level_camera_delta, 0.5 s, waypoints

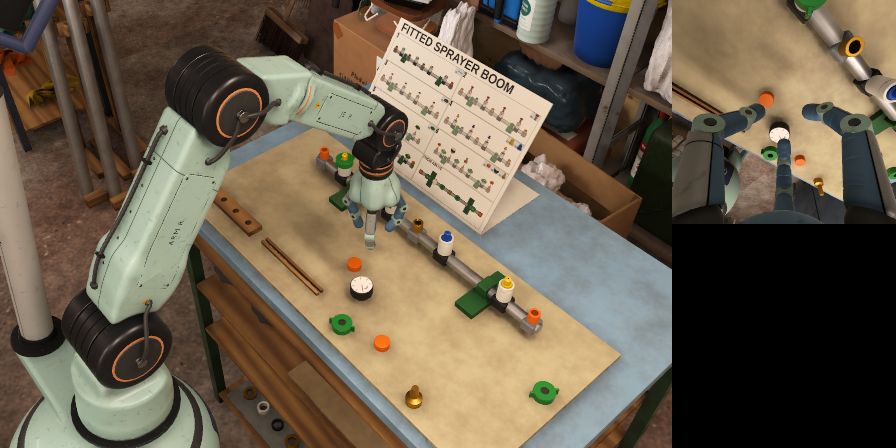R 71 989 965, 0 100 0, 77 0 -63, 49, tips 0 -33 147, 28 16 146, -28 16 146. Base. Camera 1104, 0 71 70, 100 0 0

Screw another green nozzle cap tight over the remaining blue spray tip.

R465524409499387501502t500499500i501501500m499501500
